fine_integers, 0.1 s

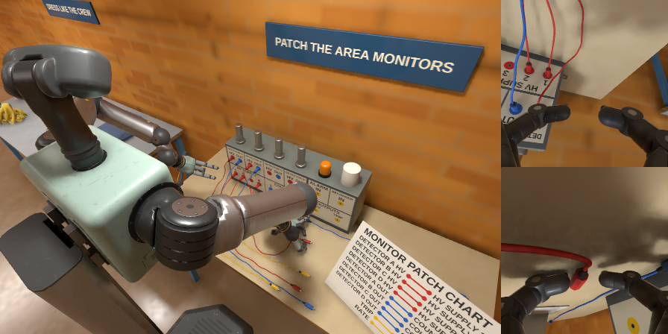R 550 -257 7, 38 -44 -81, 86 50 13, 28, tips 0 -23 129, 23 103 129, 0 22 131, -23 101 130. L 486 282 212, 56 12 -82, -27 96 -5, 27, tips 0 23 129, 23 -100 131, 0 -22 130, -23 -103 129. Base. Camera -71 -537 1071, 55 49 -68, 59 -80 -9
54984,-25684,716,13044,21801,-2583,2756,0,-2346,12913,2303,10274,12897,0,2180,13074,-2303,10139,13035,48648,28169,21221,-3653,25044,522,2686,0,2306,12904,2303,-10045,13114,0,-2150,13033,-2303,-10256,12912,0,0,0

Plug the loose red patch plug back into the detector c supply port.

54967,-25647,289,13036,21809,-2557,2710,0,-2353,12921,2303,10202,12964,0,2225,13076,-2303,10220,12966,48651,28184,21213,-3651,25049,526,2730,0,2370,12912,2303,-10391,12774,0,-2200,13103,-2303,-10343,12907,-4,-2,2
